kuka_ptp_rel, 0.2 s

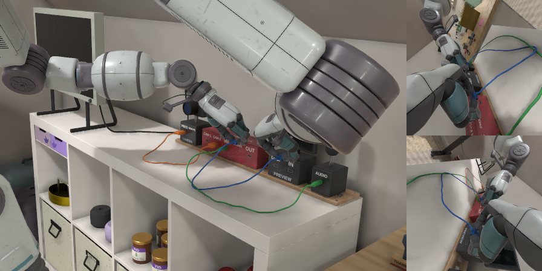R joints 38 55 -50 104 64 -30 -59, 651 -229 93, 57 -5 -82, 15 99 5, 5, tips 24 39 133, 27 74 136, 9 56 78. L joints 47 27 -57 94 57 -42 -65, 677 -64 93, 56 -13 -82, 15 99 -6, 5, tips 25 -39 133, 27 -74 135, 9 -56 78. Torso joints 545. Camera -396 -849 493, 73 63 -28, 66 -75 3

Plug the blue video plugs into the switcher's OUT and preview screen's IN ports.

R: PTP_REL {A1 0.55, A2 -0.88, A3 -1.14, A4 -2.11, A5 2.34, A6 0.23, A7 -2.64}
R: GRIP(0.0)
L: PTP_REL {A1 0.17, A2 -1.18, A3 -0.70, A4 -2.44, A5 1.45, A6 0.55, A7 -1.67}
L: GRIP(0.0)
